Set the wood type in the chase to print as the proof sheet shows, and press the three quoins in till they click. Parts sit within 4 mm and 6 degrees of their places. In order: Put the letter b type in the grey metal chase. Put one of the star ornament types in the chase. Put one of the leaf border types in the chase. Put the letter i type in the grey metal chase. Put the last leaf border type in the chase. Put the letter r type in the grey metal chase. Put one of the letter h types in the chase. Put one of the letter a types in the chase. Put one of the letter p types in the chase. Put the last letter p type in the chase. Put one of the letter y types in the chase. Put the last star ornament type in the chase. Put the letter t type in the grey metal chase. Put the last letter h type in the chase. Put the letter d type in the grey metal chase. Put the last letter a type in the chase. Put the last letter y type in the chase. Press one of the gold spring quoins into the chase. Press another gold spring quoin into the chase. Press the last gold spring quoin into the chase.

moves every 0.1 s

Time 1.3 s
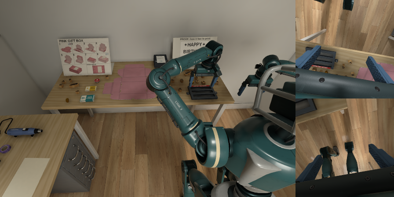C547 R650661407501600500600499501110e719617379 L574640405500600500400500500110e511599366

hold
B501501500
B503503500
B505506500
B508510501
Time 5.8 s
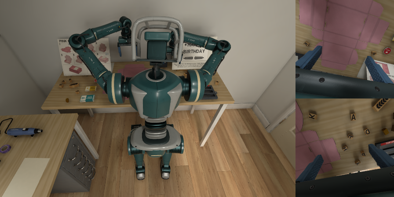C547 R545661491501600500600499496105e613617465 L465641487500600500401500488100e404599446

R526505496500528500460 L472510500500470500460
R532506495500535500460 L466513500500462500460e481507481
R536507494500540500460 L462515501500457500460e481508479
R537507494500541500460 L461514500500456500464e482510480
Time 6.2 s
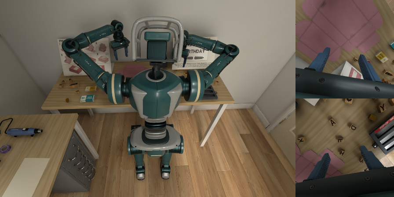C547 R559664488500600500585500447069e623620456 L451646488500600500422501437064e396602439

R537508494500541500500 L461515500500457501500e482512481
R537507494500541500500 L461515500500457501500e484513482
R537507494500542500500 L461514501500456501500e485513482
R537507494500542500500 L461514501500456500500e486514483
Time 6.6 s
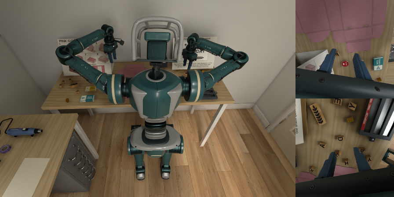C547 R574667486500600500539500408042e633625444 L434652488500600500475500403042e389608431

R537507494499541500500 L462514500500457500500e487514484
R537508494499541500500 L461515500500456501500e488515484
R536507494500541500500 L461515501500456501500e488520487
R535507494500539499500 L461515501500456501500e488523488
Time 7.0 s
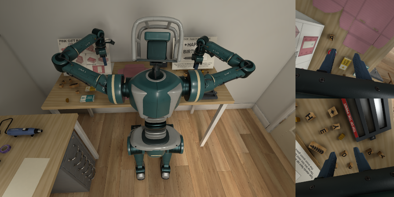C547 R590670482499600500480500402042e640631431 L418659489500600500538500408042e383615424

R529505495500532499500 L461515500500457500500e491518489
R521504497500523500500 L462515500500457501500e492516488
R511502498500512500500 L461514500500456501500e493518491
L461515500500456501500
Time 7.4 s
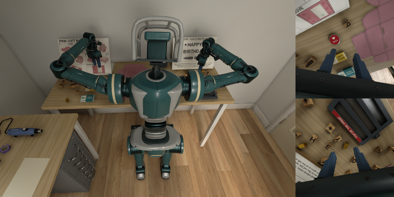C547 R597671481500600500453500412042e643635424 L401665490500600500586500449042e379623420

L461515501500457501500
L462515501500457501500
R500500500500500500500 L462514501500456501500
L461515500500456501500
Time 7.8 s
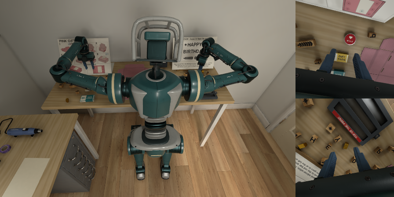C547 R597671481500600500453500412042e643635424 L385671491500600499599500510042e378628417

L461515500501456501500
L461515500501457501500
L461514501500457501500
L462514500500457501500
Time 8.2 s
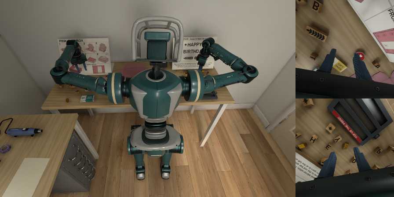C547 R597671481500600500453500412042e643635424 L368677491500600500573500568042e377631417

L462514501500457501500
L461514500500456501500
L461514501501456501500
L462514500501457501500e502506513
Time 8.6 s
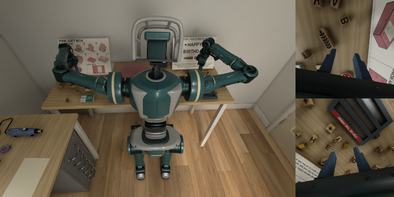C547 R597671481500600500453500412042e643635424 L352683492500600500518500598042e378631421

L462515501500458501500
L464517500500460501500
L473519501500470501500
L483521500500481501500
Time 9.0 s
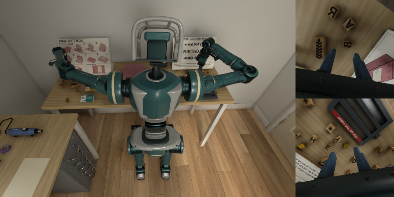C547 R597671481500600500453500412042e643635424 L339691493501600500468500595042e380633430

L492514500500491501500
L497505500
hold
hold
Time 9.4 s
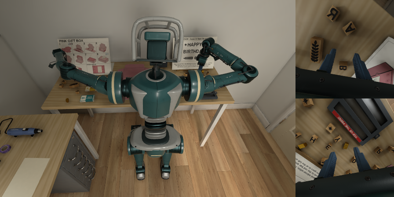C547 R597671481500600500453500412042e643635424 L338694493500600500463500593042e381635431

hold
hold
hold
L512497507500495500500
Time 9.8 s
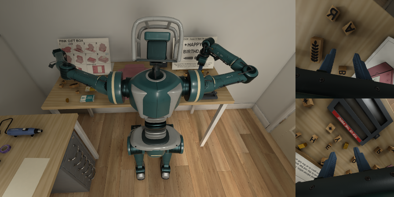C547 R597671481500600500453500412042e643635424 L338694493500600500463500593042e381635431

L523495515500490500500
L529498518500487500500
L528504517500488500500
L518504511500492500500
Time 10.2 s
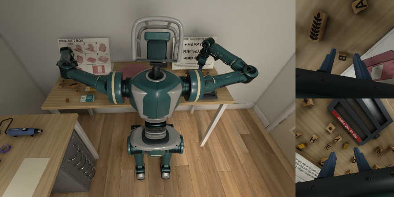C547 R597671481500600500453500412042e643635424 L350694500500600500448500585042e381634431

L507502504
hold
L500500500
L501500501500500500497
L507503504
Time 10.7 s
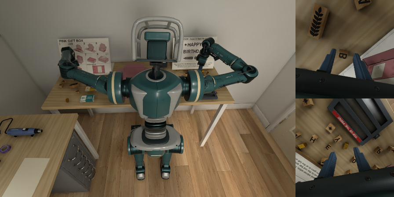C547 R597671481500600500453500412042e643635424 L351694500500600500446500584042e381634432

L512507507501499500500
L510510506
L504511502500499500496
L500511500
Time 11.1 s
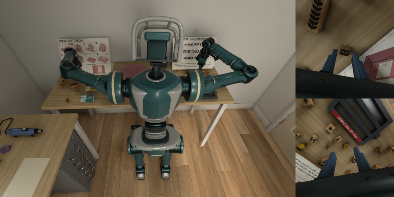C547 R597671481500600500453500412042e643635424 L354697502500600500445500584035e381635432

L500510500
L500506500
hold
hold
L500500500500500500484
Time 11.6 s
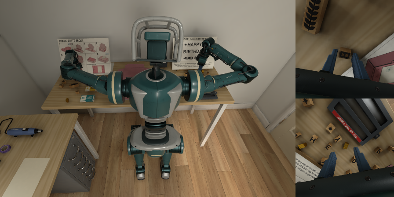C547 R597671481500600500453500412042e643635424 L354700502500600500445500584035e381635432

L500501500
hold
hold
hold
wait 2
